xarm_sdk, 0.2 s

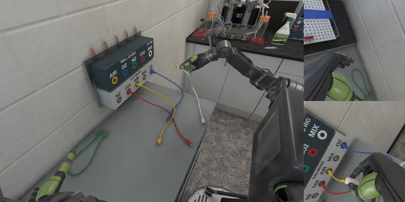R 492 -347 264, 62 71 -33, 51 -69 -52, 1, tips 15 35 123, 17 59 126, 6 45 63, -11 43 56, -22 42 51. L 532 359 342, 69 -62 -37, -37 -74 56, 96, tips 15 12 123, 21 -106 124, 4 -106 125, -13 -107 122, -28 -104 102. Base. Camera 252 380 694, 38 -64 -66, -88 -48 -4
right.set_servo_cartesian([492.2, -346.9, 264.0, -122.3, -51.9, -14.7])
right.set_gripper_position(13)
right.move_thumb(14.6, 35.5, 123.2)
right.move_index(16.9, 58.8, 125.6)
right.move_middle(6.4, 45.1, 62.9)
right.move_ring(-10.5, 43.4, 55.6)
right.move_little(-22.1, 42.1, 50.7)
left.set_servo_cartesian([532.1, 359.2, 342.4, 123.7, -48.1, 21.5])
left.set_gripper_position(850)
left.move_thumb(15.0, 12.0, 123.1)
left.move_index(21.1, -105.7, 124.2)
left.move_middle(4.0, -106.2, 125.3)
left.move_ring(-12.6, -106.9, 121.5)
left.move_little(-28.1, -104.4, 102.2)
base.move(0.0, 0.0, 0.0)

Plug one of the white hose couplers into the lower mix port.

right.set_servo_cartesian([530.4, -341.7, 227.7, -126.2, -46.7, -18.2])
right.set_gripper_position(0)
right.move_thumb(21.6, 64.5, 109.2)
right.move_index(21.6, 27.0, 108.5)
right.move_middle(6.4, 45.1, 63.0)
right.move_ring(-10.3, 43.0, 55.6)
right.move_little(-21.5, 41.3, 51.0)
left.set_servo_cartesian([532.3, 359.4, 342.2, 123.5, -48.1, 21.6])
left.move_index(21.1, -105.6, 124.3)
left.move_middle(3.9, -106.2, 125.3)
base.move(0.0, -0.1, 0.0)
